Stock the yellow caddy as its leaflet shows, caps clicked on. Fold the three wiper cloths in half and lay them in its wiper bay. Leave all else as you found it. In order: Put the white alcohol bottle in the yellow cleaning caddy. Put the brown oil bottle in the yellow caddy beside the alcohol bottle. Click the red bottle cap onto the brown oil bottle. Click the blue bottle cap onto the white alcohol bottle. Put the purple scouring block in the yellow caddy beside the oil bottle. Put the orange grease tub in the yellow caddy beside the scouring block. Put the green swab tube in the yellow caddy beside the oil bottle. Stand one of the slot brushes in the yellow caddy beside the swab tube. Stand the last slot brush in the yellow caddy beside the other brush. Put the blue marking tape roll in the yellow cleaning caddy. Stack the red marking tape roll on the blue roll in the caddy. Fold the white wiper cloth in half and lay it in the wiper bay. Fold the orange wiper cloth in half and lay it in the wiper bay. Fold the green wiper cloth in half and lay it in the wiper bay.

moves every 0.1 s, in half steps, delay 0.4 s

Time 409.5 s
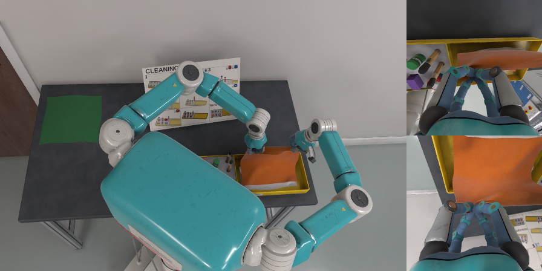C560 R623804412484598514424479562003t500490621i505500618m500506619r495500618e636744333 L579804408514599497564493577000t500505619i506500619m500493621r495500619e507728433

R498514514504500500500 L497514512
R498510510m500479485 L498510510
L498504505
R498498501502500499500
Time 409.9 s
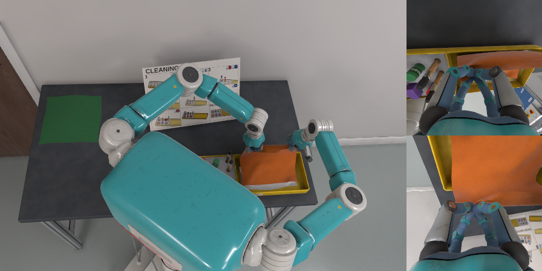C560 R622809416484597517424477561003t500490621i505500618m500506619r495500618e634747336 L578809412513599500564492577000t500505619i506500619m500493621r495500619e507731433

hold
Ri482500486
hold
R500498496
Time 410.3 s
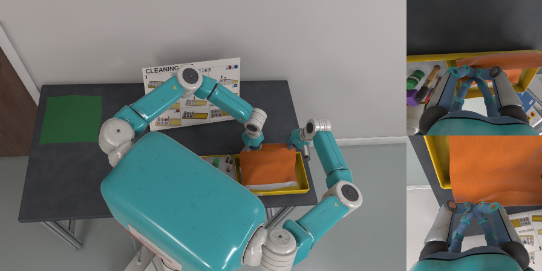C560 R622812419484597519424476561003t500490621i505500618m500506619r495500618e632748338 L578812415514599501564491576000t500505619i506500619m500493621r495500619e506732433

R500498491498500501500 L498498492
R502498486 L499498485
R502500477496500500500 L501500475498500501500
R503502470493500499500 L501502470497500499500
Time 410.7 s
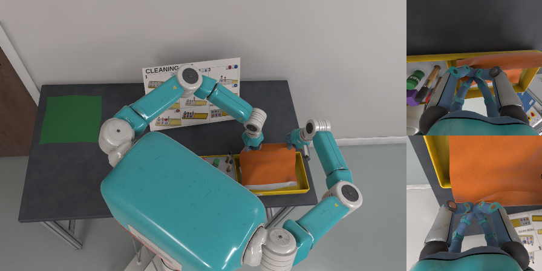C560 R622812419484597519424475561003t500490621i505500618m500506619r495500618e632748337 L578812415514599501564491576000t500505619i506500619m500493621r495500619e506732433

R502502468493500499500 L500502469497500499500
R503502470495500498500 L499504470497500499500
R503506470495500498500 L500506469496500500500
R501508470493500499500 L500508469
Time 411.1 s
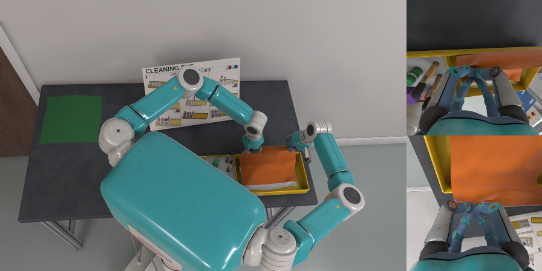C560 R622813415484597517424477561003t500490621i505500618m500506619r495500618e633748335 L578812411513599500564491576000t500505619i506500619m500493621r495500619e507732432

R502510472 L501510470496500500500
R502512472496500500500 L500512473
R502514472494500501500 L500512473497500499500
R502514472493500499500 L500514473496500500500
